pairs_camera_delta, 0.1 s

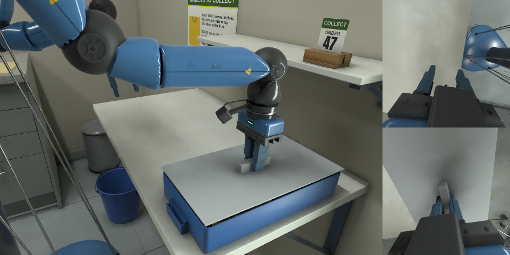R 146 82 617, -1 90 43, 47 39 -79, 18. L -197 -114 805, 21 92 32, -91 31 -29, 50. Base. Camera 1257, 1 -90 -44

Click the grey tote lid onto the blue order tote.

R: position x=+0 y=+3 z=+1 grip=-10 | L: position x=+0 y=+0 z=+0 | base forward=+0 left=+0 turn_left=+0.0
